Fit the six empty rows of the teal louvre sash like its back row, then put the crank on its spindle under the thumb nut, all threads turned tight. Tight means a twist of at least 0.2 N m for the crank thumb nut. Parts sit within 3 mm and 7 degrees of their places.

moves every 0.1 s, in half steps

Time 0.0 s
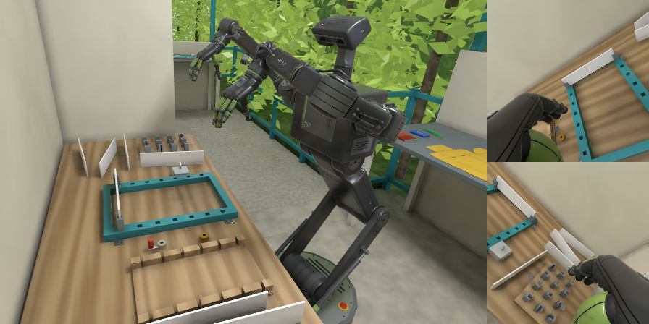C526 R466567581500600499416500446096t515488623i521606624m504606625r487607622l472604602e530554645 L498579485500600500584500555096t515512623i521394624m504394625r487393622l472396602e558544434

R501498498 L501500498
R501492498 L501494498
R503478499e500482500 L503478499e500480500
R504464498e502462501 L503462499e500462500
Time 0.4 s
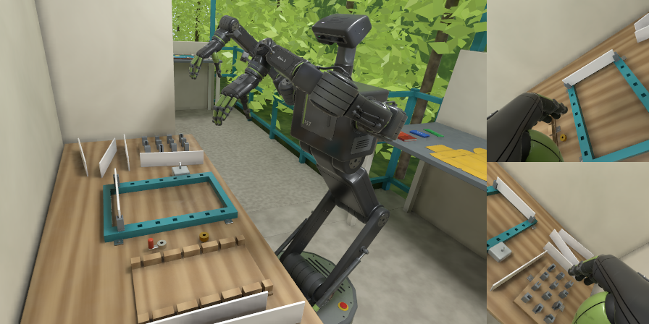C526 R466564581500600499416500446096t515488623i521606624m504606625r487607622l472604602e530553645 L498575485500600500584500555096t515512623i521394624m504394625r487393622l472396602e558542434

R502456497e502452501 L503454499e500454500
R501458498e502456501 L502462497e501460498
R501470498e502468501 L502472497e501470498
R503486499
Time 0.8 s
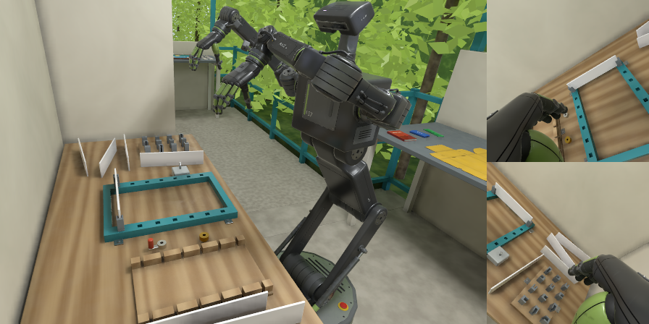C526 R466556581500600499416500446096t515488623i521606624m504606625r487607622l472604602e530544645 L498568485500600500584500555096t515512623i521394624m504394625r487393622l472396602e558534434

L503498499
hold
hold
R502498497
B501501499
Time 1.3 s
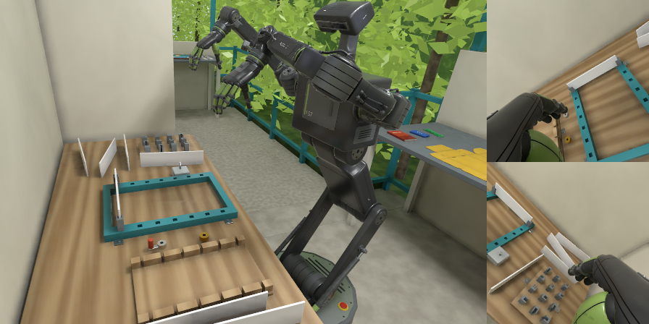C526 R466556581500600499416500446096t515488623i521606624m504606625r487607622l472604602e530544645 L498568485500600500584500555096t515512623i521394624m504394625r487393622l472396602e558533434

B508507493
B519516482
B531526471
B539532465
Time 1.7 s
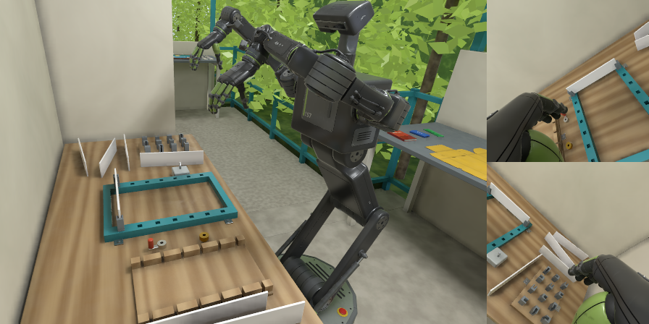C526 R467556579500600499413499450096t515488623i521606624m504606625r487607622l472604602e533544639 L493568482499600500586501551096t515512623i521394624m504394625r487393622l472396602e550533426

B541534463
B537531466
B529524473
B517514483
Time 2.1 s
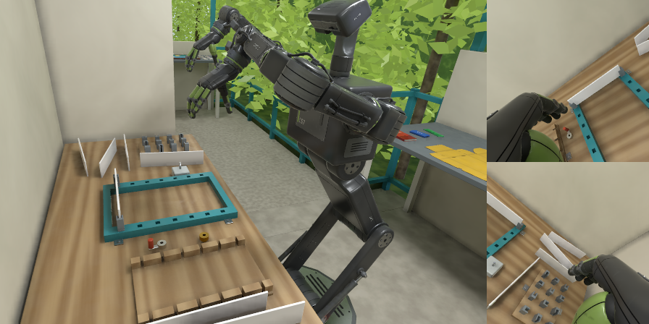C526 R464556569500600500409500459096t515488623i521606624m504606625r487607622l472604602e537544625 L481568470500600501591500542096t515512623i521394624m504394625r487393622l472396602e533533411

hold
hold
hold
hold
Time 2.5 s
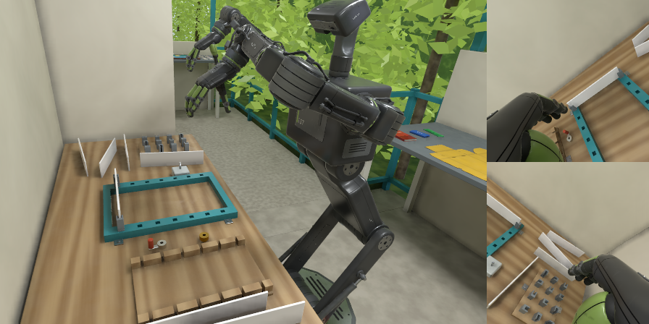C526 R465556571500600499408500460096t515488623i521606624m504606625r487607622l472604602e538544624 L481568471500600500591500541096t515512623i521394624m504394625r487393622l472396602e531533411

hold
hold
hold
hold
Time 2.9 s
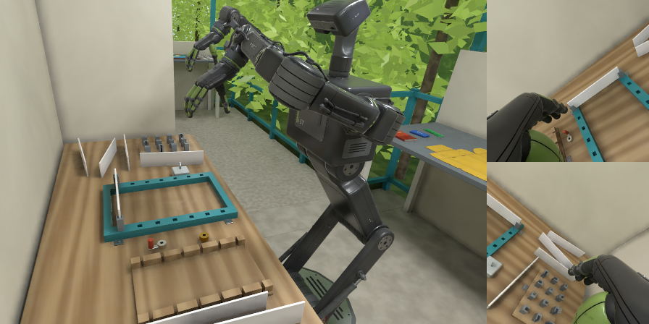C526 R465556570500600499408500460096t515488623i521606624m504606625r487607622l472604602e538544624 L480568471500600500591500541096t515512623i521394624m504394625r487393622l472396602e531533410

hold
Ri498500500m500487500r500495501
Ri496500500m500461491r500472499l501485506
Ri495500500m501443468r501440477l505454502
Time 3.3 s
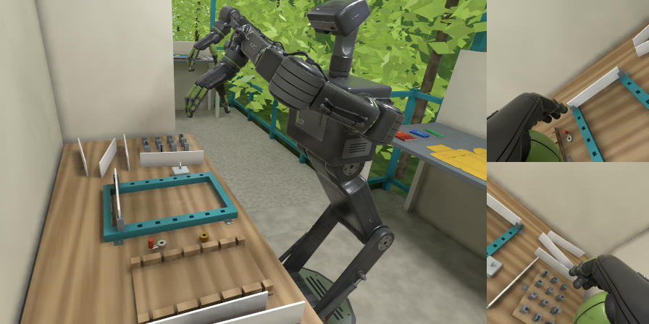C526 R465556570500600499408500460089t515488623i518605624m504579622r487588622l472596606e538544624 L480568471500600500591500541096t515512623i521394624m504394625r487393622l472396602e531533410

Rm502453453r502441452l507437478
Ri498500500m502476459r505465447l506452454
Rr503492467l505480457
Rr500499491l501499478
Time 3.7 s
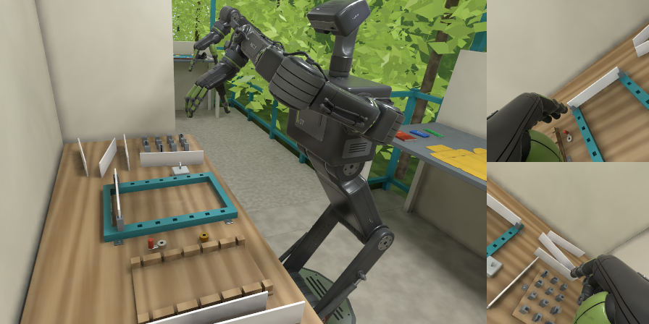C526 R465556570500600499408500460071t515488623i516605624m506543575r491540568l479538564e538544624 L480568471500600500591500541096t515512623i521394624m504394625r487393622l472396602e531533410

Rr500500498l501500496
Rr499500498l500501497 L504500493
Rr500500498l500500498 L511500483e516484487
Rr500500498l500501498 L521498468500498500500e528476473
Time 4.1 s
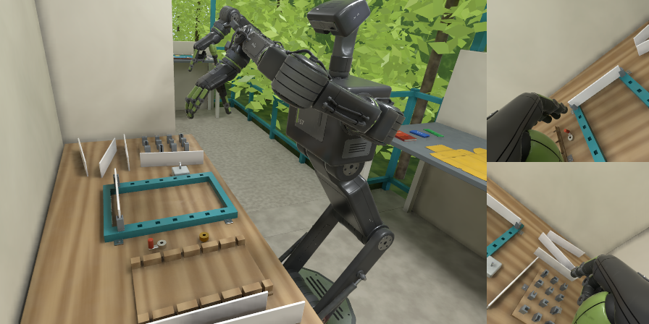C526 R465557570500600499408500460071t515488623i516605624m506543574r490540567l479539560e538544624 L481568468500600500591500541096t515512623i521394624m504394625r487393622l472396602e533532409

Rl500500499 L535498451500496500500e536486457
L547498433500494500500
L556500417500492500500
L561498409500492500500e577494424
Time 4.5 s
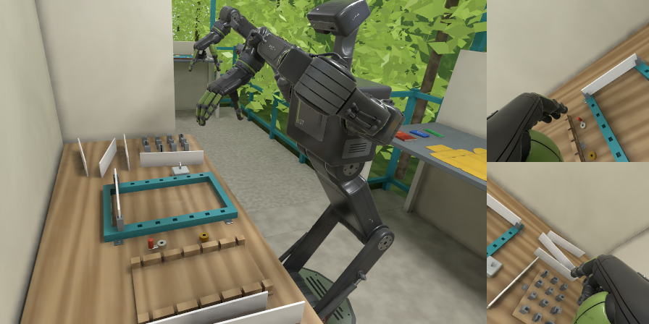C526 R465556570500600499408500460071t515488623i516605624m506543574r490540566l479539560e538544624 L492568453499600500589501545096t515512623i521394624m504394625r487393622l472396602e542531397

L564500405500492500500e591490426
L565498407498492499500e590504430
L564498408499494497500e590520435
L563498407501492498500e595528441
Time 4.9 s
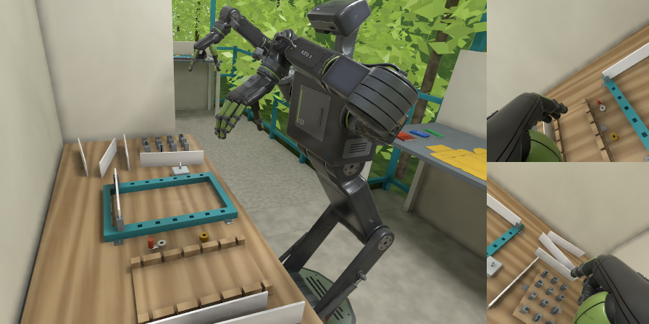C526 R465556570500600499408500460071t515488623i516605624m506543574r490540566l479539560e538544624 L506568433500600500587500550096t515512623i521394624m504394625r487393622l472396602e563532381

L563500407500492500500
L561500409498492499500
L561498409498492499500
L561502409500492500500
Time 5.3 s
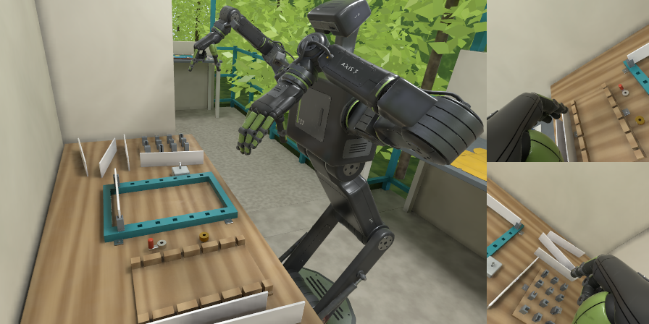C526 R465556570500600499408500460071t515488623i516605624m506543574r490540566l479539560e538544624 L520568413499600500583501555096t515512623i521394624m504394625r487393622l472396602e585541371

L559510412501492498500
L555520419499494497500
L548534429498494499500
L541548439500492500500
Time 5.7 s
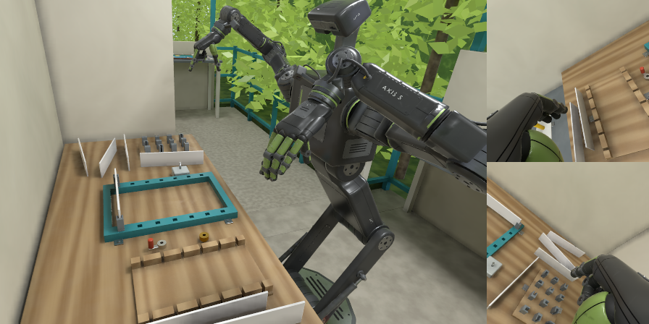C526 R465556570500600499408500460071t515488623i516605624m506543574r490540566l479539560e538544624 L531574396500600500580500560096t515512623i521394624m504394625r487393622l472396602e607552369

L533554450500494500500
L525548463500496500500
L516536477
L509522487498498499500
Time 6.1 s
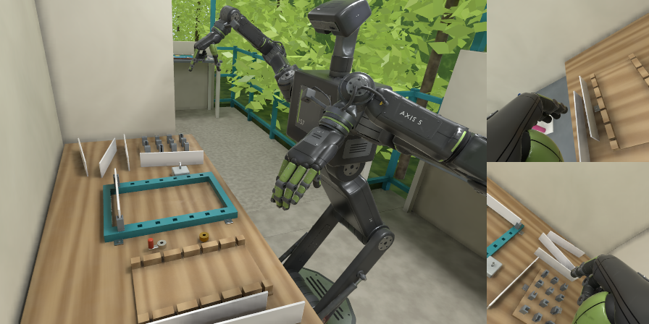C526 R465556570500600499408500460071t515488623i516605624m506543574r490540566l479539560e538544624 L537584389500600501579500562096t515512623i521394624m504394625r487393622l472396602e621559372

L504508493
hold
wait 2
R494502501
R475508505494500501500
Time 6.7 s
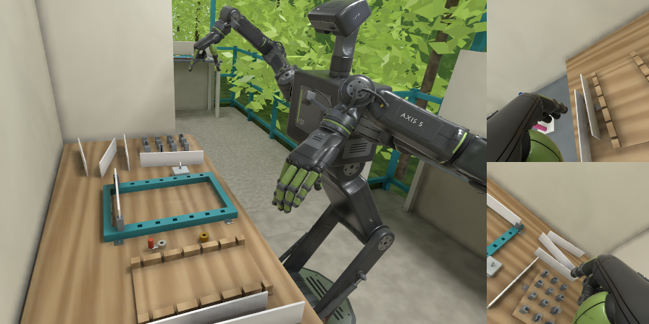C526 R465556570500600499408500460071t515488623i516605624m506543574r490540566l479539560e538544624 L537584388500600500578500562096t515512623i521394624m504394625r487393622l472396602e622560372

R448522513488500499500
R419540523486500500500
R397562527484500502500e450544495
R381586531487502501500e439554490
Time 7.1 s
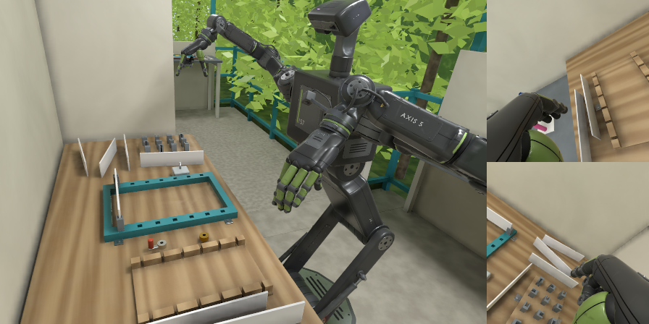C526 R448565574500599489408496460071t515488623i516605624m506543574r490540566l479539560e530551623 L537584388500600500578500562096t515512623i521394624m504394625r487393622l472396602e622560372

R374610533e432554483
R378630534501504503500e434548477
R391640530506504502500e439550473
R410638526512502501500e442542471 Le500500500
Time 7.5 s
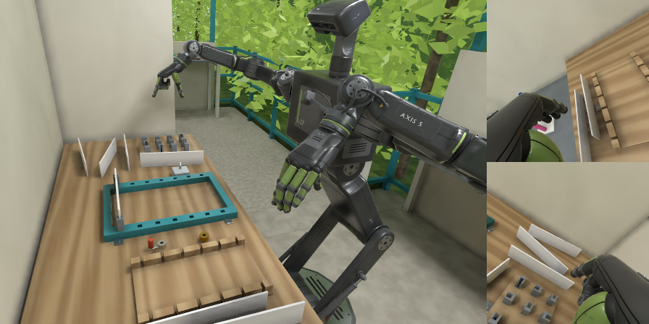C526 R422592580501599488408496462071t515488623i516606624m506543574r490540566l479539560e515562618 L537584389500600500578500562096t515512623i521394624m504394625r487393622l472396602e622560372

R431624521516500501500e451532472
R450594517518498502500e463524475
R471566512515498503500
R486532507
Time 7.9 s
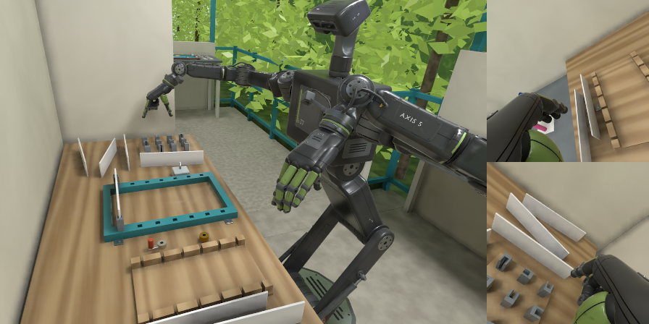C526 R411614584500600499408500460071t515488623i516606624m506543574r490540566l479539560e506568612 L537584388501600500578500562096t515512623i521394624m504394625r487393622l472396602e622560372

R496510502
R500500500
hold
L500500500
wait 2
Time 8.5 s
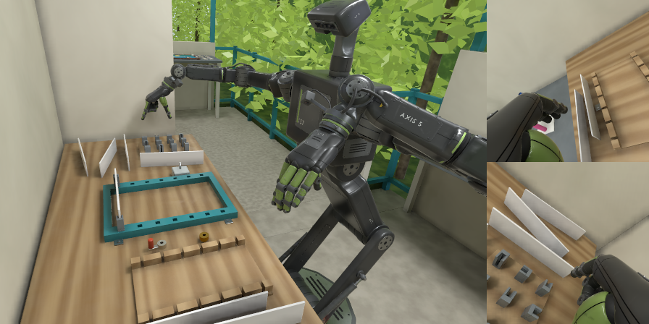C526 R410615584500600500408500460071t515488623i516605624m506543574r490540566l479539560e506568612 L537584389500600500578500562096t515512623i521394624m504394625r487393622l472396602e621560372

R503498499
hold
R502498501
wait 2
R501504498t500503501i500497501
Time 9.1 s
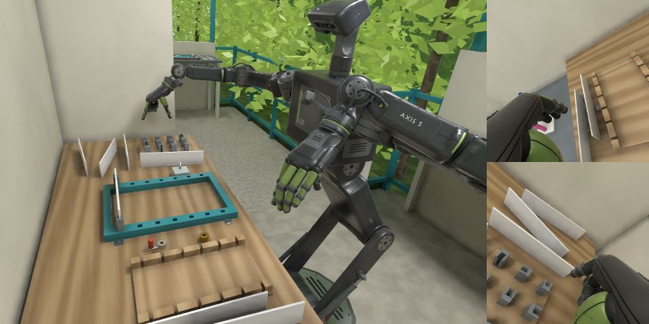C526 R410615584500600500408500460071t515488623i516606624m506543574r490540566l479539560e506568612 L537584389500600500578500562096t515512623i521394624m504394625r487393622l472396602e621560372

R501512498t500512501i500489501
R501524498501500498500i500489501
R500532500t500513500i500487500
R500534500t500511500i500487500
